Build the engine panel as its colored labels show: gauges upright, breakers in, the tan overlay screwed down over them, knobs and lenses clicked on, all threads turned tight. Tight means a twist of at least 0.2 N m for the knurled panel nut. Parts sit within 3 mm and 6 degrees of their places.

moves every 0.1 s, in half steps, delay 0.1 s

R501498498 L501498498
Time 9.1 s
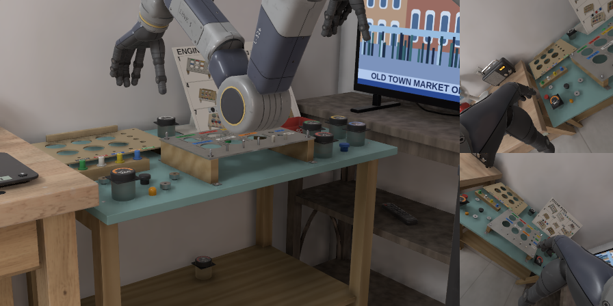C516 R564533614500600500438500579096t515488623i521606624m504606625r487607622l472604602e644528591 L458555571500600500562500422096t515512623i521394624m504394625r487393622l472396602e509550500

L499498496
L496496495
L493494491502502501500
L489490489502504501500e485498490
L486488485502506501500e475496486
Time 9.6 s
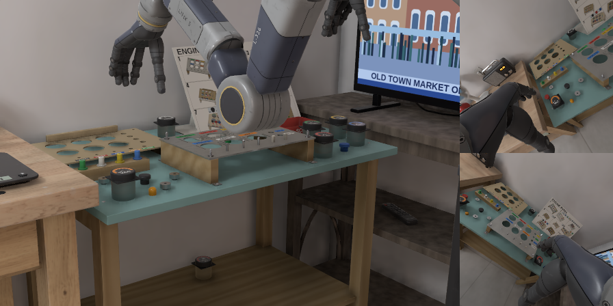C516 R564533614500600500438500579096t515488623i521606624m504606625r487607622l472604602e644528591 L457554571499600501562501421096t515512623i521394624m504394625r487393622l472396602e509550499

R499500496 L482486480503506503500e474498482
L479484475503508503500e473498478
L477482469501510504500e470494475
L478482465502512506500e469494469
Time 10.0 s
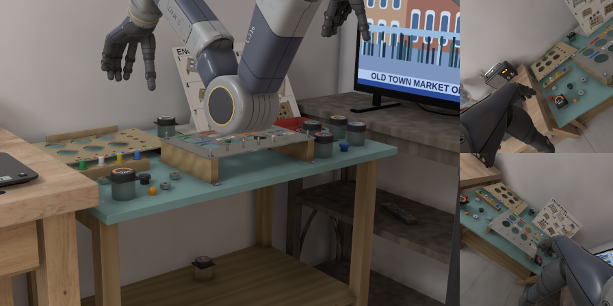C516 R564533614500600500438500579096t515488623i521606624m504606625r487607622l472604602e644528591 L453551567498600502557503418096t515512623i521394624m504394625r487393622l472396602e503549495

L477484461502512506500e469496463
L480486456501512504500e467494457
L482488451499514504500e470492452
L486490448499516504500e474492449
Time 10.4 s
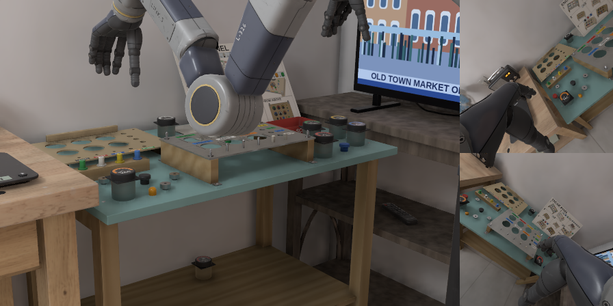C516 R564533614500600500438500579096t515488623i521606624m504606625r487607622l472604602e644528591 L448548559494600503549506413096t515512623i521394624m504394625r487393622l472396602e497549487

L489494445499516502500e476492444
L494500441498516501500e480492441
L498504440496516501500e485492440
L504506441496514499500e492492440
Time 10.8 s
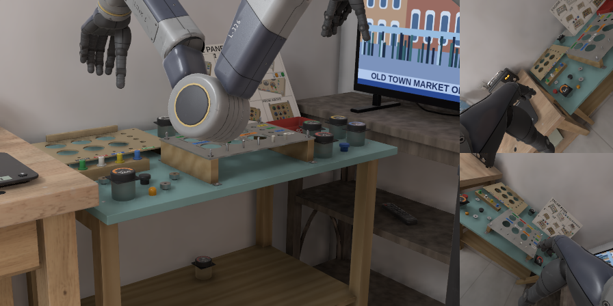C516 R564533614500600500438500578096t515488623i521606624m504606625r487607622l472604602e644528591 L445547547492600503538506408096t515512623i521394624m504394625r487393622l472396602e492547474

L509508442497514497500e496492441
L513510442497514497500e501492442
L516510446497514497500e506492445
L519512449496512495500e509492450
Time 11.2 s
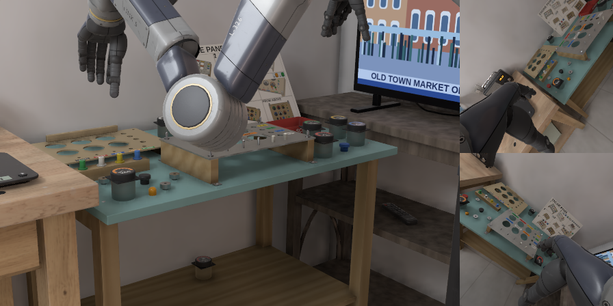C516 R564533614500600500438500579096t515488623i521606624m504606625r487607622l472604602e644528591 L446549534493600501527503404096t515512623i521394624m504394625r487393622l472396602e492546460

L521512455498512494500e511492456
L520510461498510494500e510494460
L518508466498508494500e509494466
L517506472500506494500e510494475
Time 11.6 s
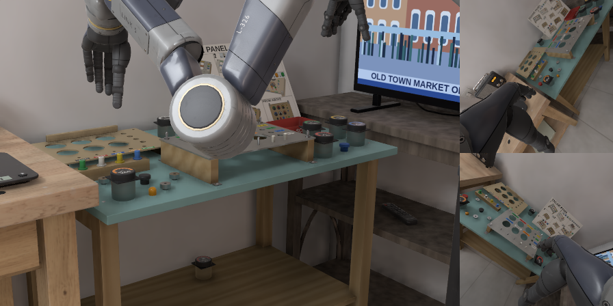C516 R564533614500600500438500579096t515488623i521606624m504606625r487607622l472604602e644528591 L451552524497600500519501402096t515512623i521394624m504394625r487393622l472396602e495545450

L515506479501504496500e509496481
L510504485499504498500e505498486
L506500492e500496494
L503500497
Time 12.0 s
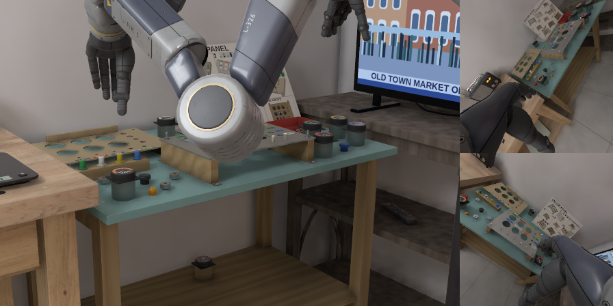C516 R564533614500600500438500579096t515488623i521606624m504606625r487607622l472604602e644528591 L454553520499600500515500401096t515512623i521394624m504394625r487393622l472396602e497544445

hold
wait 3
L501498498
L503498497
hold
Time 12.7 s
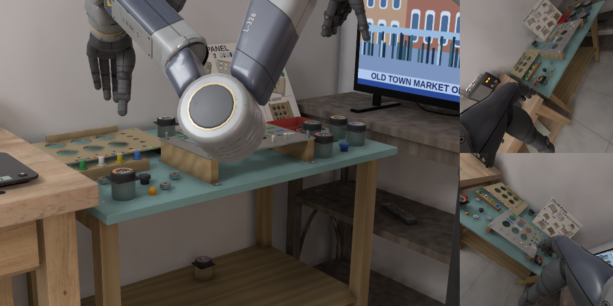C516 R564533614500600500438500579096t515488623i521606624m504606625r487607622l472604602e644528591 L454553519500600500514500401096t515512623i521394624m504394625r487393622l472396602e497544445

hold
L501498498
R502502499 L501502498
R501510498e499512502 L501512498e496512499
R501524498e499526502 L502524499e496524499
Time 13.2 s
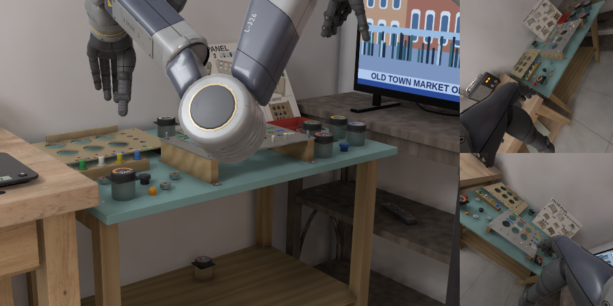C516 R564533614500600500438500578096t515488623i521606624m504606625r487607622l472604602e644528590 L454554519500600500514500401096t515512623i521394624m504394625r487393622l472396602e498544445

R501534498e498536501 L502534499e496534501
R502544499e501542498 L502542499e502540501
R502550499e502546493 L501548498e505546503
R502546499e501546496 L501546498e503544503
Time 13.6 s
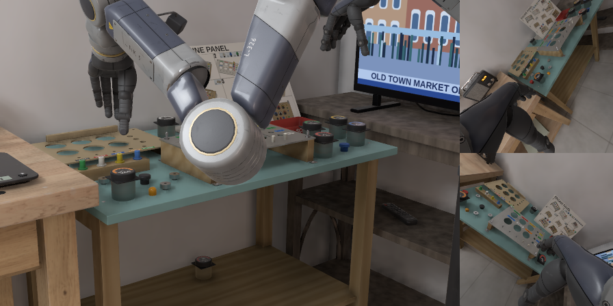C516 R564543614500600500438500578096t515488623i521606624m504606625r487607622l472604602e644536590 L454563519500600500514500401096t515512623i521394624m504394625r487393622l472396602e498551445

R501540498e499542498 L501542498e500540500
R501536498e499538502 L501536498e496538499
R501540498e500540500 L499538498e498540501
R502538499e500540500 L502538499e498540501
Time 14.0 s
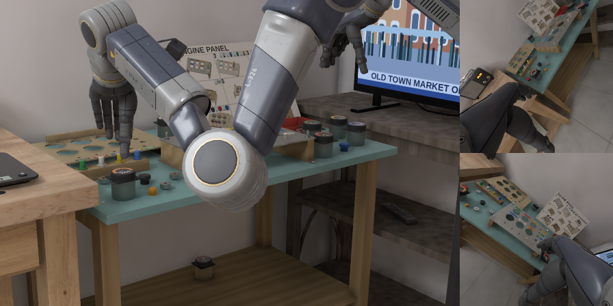C516 R564552614500600500438500578096t515488623i521606624m504606625r487607622l472604602e644545589 L454572519500600500515500401096t515512623i521394624m504394625r487393622l472396602e499561445

R502536499e498540501 L502538499e498538501
R502538499e500538500 L502538499e498538501
R501538498e500538500 L501538498e498538501
R501536498e501538502 L501536498e498538501
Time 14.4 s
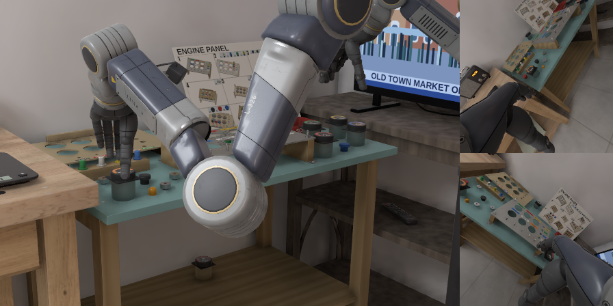C516 R564561614500600500438500578096t515488623i521606624m504606625r487607622l472604602e644554589 L454581519500600500514500401096t515512623i521394624m504394625r487393622l472396602e499570445

R501534498e499536502 L502534499e496538501
R502538499e500538500 L502536499e496538501
R502538499e500538500 L501536498e498538501
R502536499e499538502 L501536498e498538499
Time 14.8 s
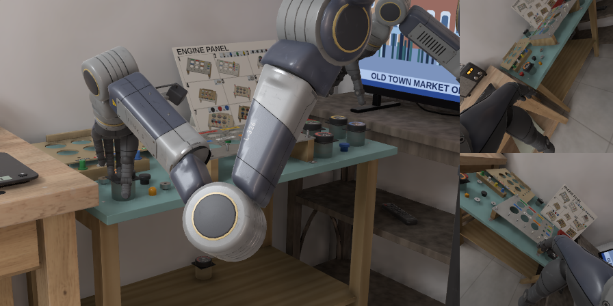C516 R564569614500600500438500578096t515488623i521606624m504606625r487607622l472604602e644563589 L454589519500600500514500401096t515512623i521394624m504394625r487393622l472396602e498578445

R501528498e498534507 L502530499e491536498
R501518498e496524509 L502520499e489526499
hold
hold
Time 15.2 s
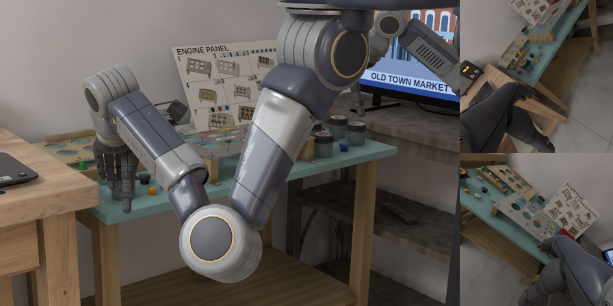C516 R564575614500600500438500579096t515488623i521606624m504606625r487607622l472604602e644570591 L454595519500600500514500401096t515512623i521394624m504394625r487393622l472396602e497586445

hold
hold
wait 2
Rr500499500
Ri501500500m501500500r500480501l501492504
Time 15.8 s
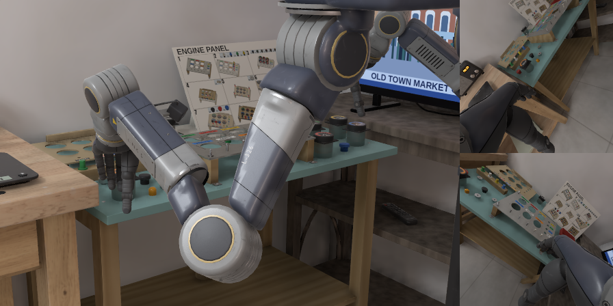C516 R564575614500600500438500579096t515488623i521606624m504606625r487607622l472604602e644570591 L454595519500600500514500401096t515512623i521394624m504394625r487393622l472396602e497586445

Ri502500500m502500500r501448487l503463506
Ri502500500r502437457l507439486
Rr502458447l506447460
Rr502486461l505473456
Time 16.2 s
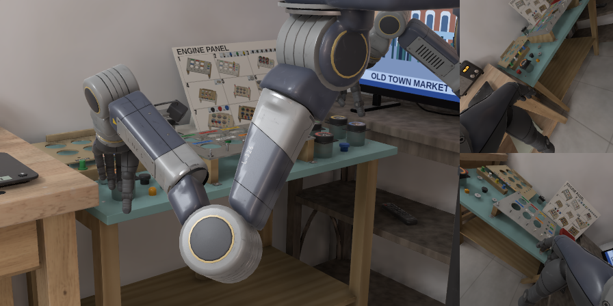C516 R564575614500600500438500579096t515488623i522605624m505606625r488568617l474579609e644570591 L454596519500600500514500401096t515512623i521394624m504394625r487393622l472396602e497586445

Rr501499487l501496474
Rr500500498l500500491
Rr500500498
Rr500501497l500500498 Lr500502500
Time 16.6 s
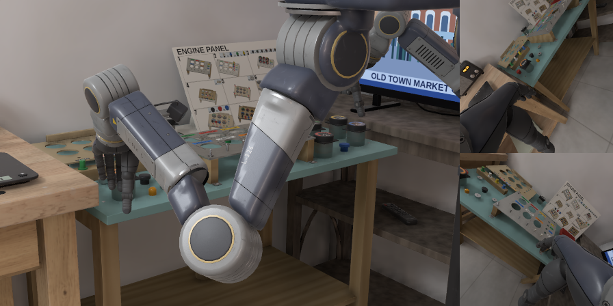C516 R564575614500600500438500579096t515488623i523606624m506606625r490540570l479539564e644570591 L454596519500600500514500401096t515512623i521394624m504394625r487393622l472396602e497586445

Rr500500498l500500498 Li501500500m501500500r500520501l501508504
Rr500500498 Li502500500r501551487l503537506
Rr500500499l500500498 Li502500500m502500500r502562458l507561486
Lr502542447l506553460
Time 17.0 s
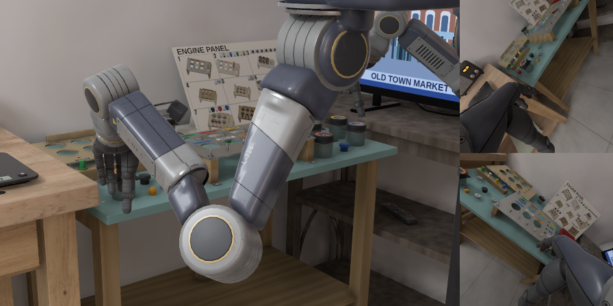C516 R564575614500600500438500579096t515488623i523606624m506606625r490540566l479539561e644570591 L454596519500600500514500401096t515512623i522395624m505394625r488432616l474421609e497586445

Lr502515462l505527456
Ll501504474
Ll500500491
Lr500500498
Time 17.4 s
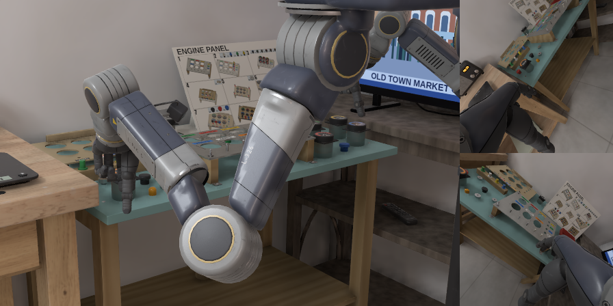C516 R564575614500600500438500579096t515488623i523606624m506606625r490540566l478539560e644570591 L454596519500600500514500401096t515512623i523394624m506394625r490460569l479461564e497586445

Lr500500498l500500498 B504498500
Lr500500498l500500498 B512494499
R501502502 Lr500500498 B521490499
Ll500500498 B530486499
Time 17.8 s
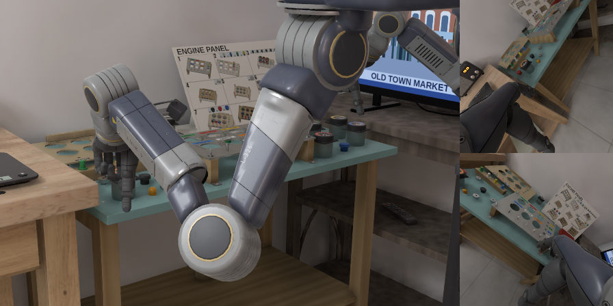C516 R564575615500600500438500579096t515488623i523606624m506606625r490540566l478539560e643570593 L454595521500600500514500401096t515512623i523394624m506394625r490460567l479461562e497586447

B537482499
B543479498
B548477498
L502498499 B553475498
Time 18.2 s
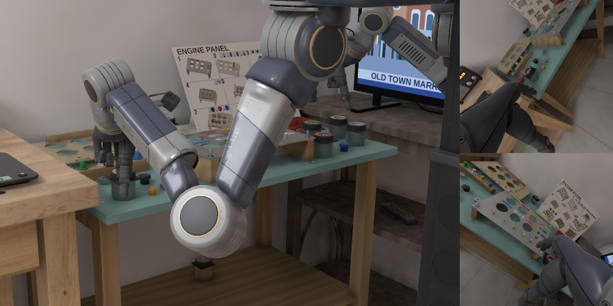C516 R560575636500600500439500579096t515488623i523606624m506606625r490540566l478539560e640570610 L449596542500600500514500401096t515512623i523394624m506394625r490460566l479461560e493586465

B556473498
B558472497
B559472497
B559472498
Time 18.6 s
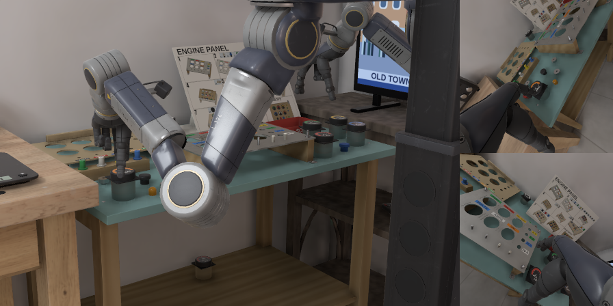C516 R555575664500600500439500579096t515488623i523606624m506606625r490540566l478539560e635570636 L444596571500600500513500401096t515512623i523394624m506394625r490460566l479461560e486586492

B557472498
B554474498
B550476498
B544479498
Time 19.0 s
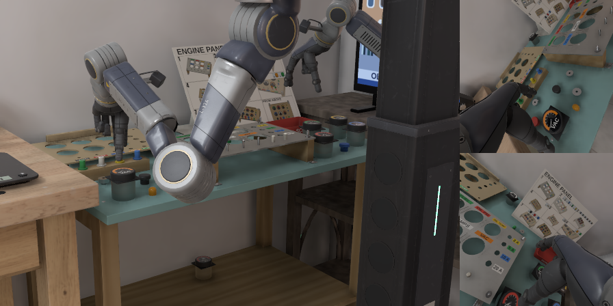C516 R550575692500600500440500580096t515488623i523606624m506606625r490540566l478539560e630570664 L438596599500600500512500401096t515512623i523394624m506394625r490460566l479461560e480586520

B538482498
B531485498
B524488499
B515493500
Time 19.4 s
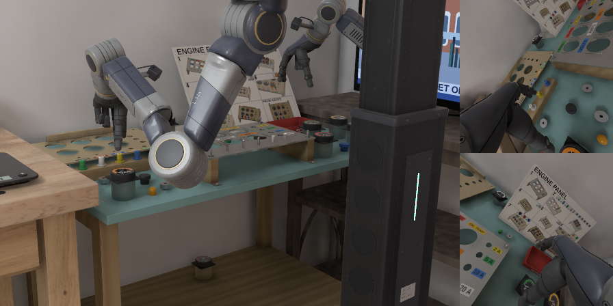C516 R547575709500600500440500580096t515488623i523606624m506606625r490540566l478539560e626570682 L435596617500600500512500401096t515512623i523394624m506394625r490460566l479461560e476586540

B507497500
hold
hold
hold
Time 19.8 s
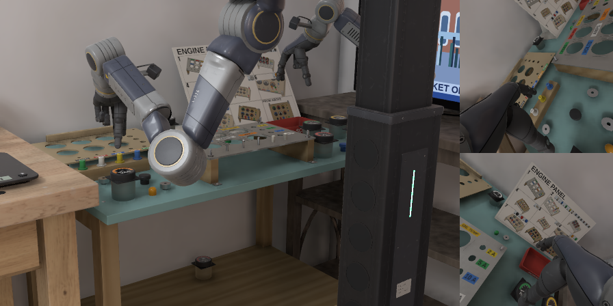C516 R547575712500600500440500580096t515488623i523606624m506606625r490540566l478539560e626570687 L434595620500600500512500401096t515512623i523394624m506394625r490460566l479461560e476586544

hold
hold
hold
hold
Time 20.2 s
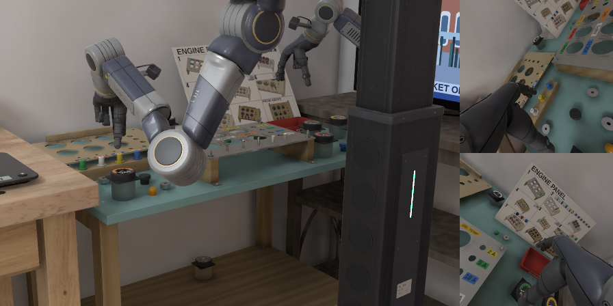C516 R546575712500600500440500580096t515488623i523606624m506606625r490540566l478539560e625570687 L434596620500600500512500401096t515512623i523394624m506394625r490460566l479461560e475586544

hold
R508508485500494500500t500506501i500490501m500493500 L507502479t500494501i501510501m500507500
R517520472500488500500t500512501i500485501m500488500 L512504459t500488501i501515501m500512500
R526528460500480500500t500512501i501486500m500488500 L515506436t500488501i500514500m500512500
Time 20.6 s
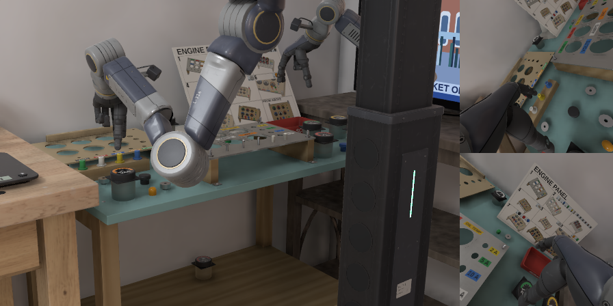C516 R547577710500600500438500578095t515491624i523599625m506602625r490540566l478539560e626571685 L435596617500600500512500401094t515509624i524401625m506398625r490460566l479461560e477587544

R532534452500472500500i501496500m500490500 L519510420i500504500m500510500
R534534449500468500500t500505500i500498500m500495500 L521512419t500495500i500502500m500505500e566528507
R530534450500468500500i500498500m501500500e535528418 L517514427i500502500m500501500e560530529
R527534455500468500500t500509501i500494500m500498500r500500498l501501498e532522419 L512518445t500490501i500506500m500503500r500499498l500499498e543526536
